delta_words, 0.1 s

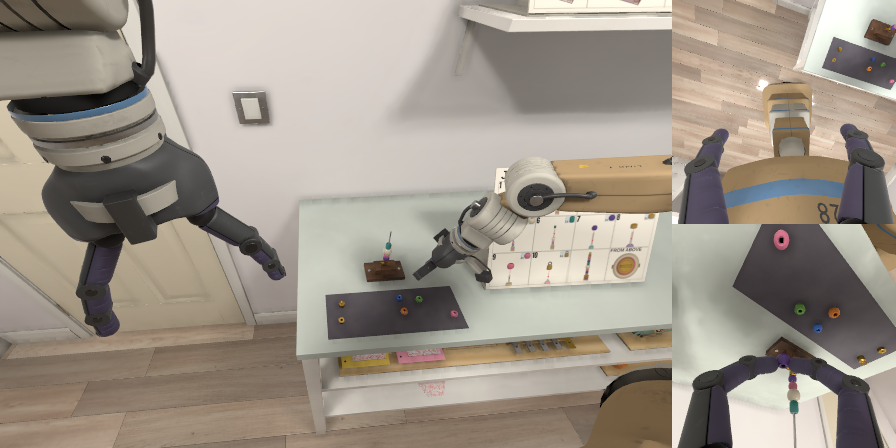R 203 522 416, -25 92 29, -75 0 -66, 10, tips 0 -14 130, 0 12 130. L -130 224 151, 0 100 0, 92 0 40, 126, tips 0 75 146, 0 -74 147. Base. Camera 608, 0 67 74, 100 0 0

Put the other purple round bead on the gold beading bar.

R left 29 up 34 away 22 ccw 1 close 10t500503499i500496498 L right 0 tipaway 0
